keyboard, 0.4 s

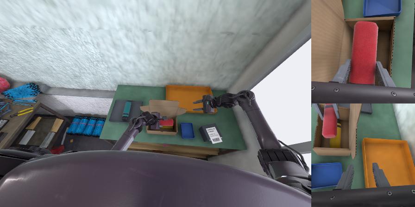R 278 645 388, -57 77 29, 7 -31 95, 40. L 38 753 314, 42 87 26, -4 30 -95, 52. Base. Head 6 57. Camera 875, 0 84 54, 100 0 0

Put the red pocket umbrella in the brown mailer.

L> d9 e2 x10
